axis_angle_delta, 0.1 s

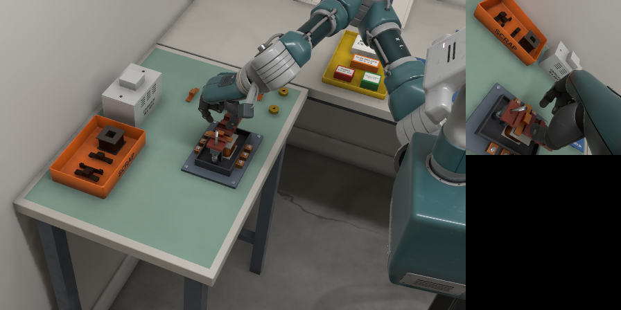R 473 -198 120, -1 -18 -98, 99 -15 1, 16, tips 15 25 124, 15 69 125, 6 43 74, -10 40 66, -22 39 60. Base. Camera 295 740 977, 11 -70 -71, -97 -22 7

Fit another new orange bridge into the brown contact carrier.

position: 1.6 -3.2 0.9; rotation: 0.01 0.00 1.00 13.0; gripper: 1.6; thumb: 0.0 0.0 0.0; index: 0.0 0.1 0.0; middle: 0.0 0.0 0.0; ring: 0.0 0.0 0.0; little: 0.0 0.0 0.0
